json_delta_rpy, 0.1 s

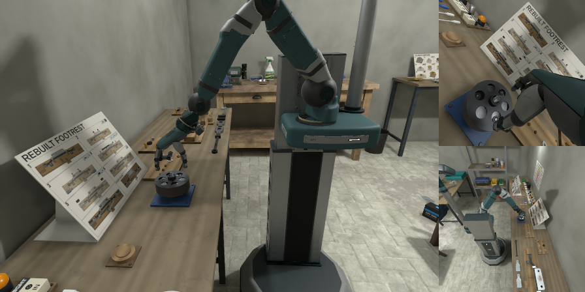R 203 -512 110, 1 -1 -100, 23 -97 1, 54, tips 15 -2 125, 15 91 126, 6 44 75. Base. Camera 966 -264 508, -92 -9 -39, -8 100 -4

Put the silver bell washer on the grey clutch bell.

{"arm": {"position": {"x": -21.5, "y": -7.2, "z": -0.6}, "rotation": {"roll": 0.0, "pitch": -0.1, "yaw": -2.5}, "grip": 0.44, "thumb": {"thumb_x": 0.0, "thumb_y": 4.0, "thumb_z": -5.7}, "index": {"index_x": 0.1, "index_y": -6.7, "index_z": -9.1}}}
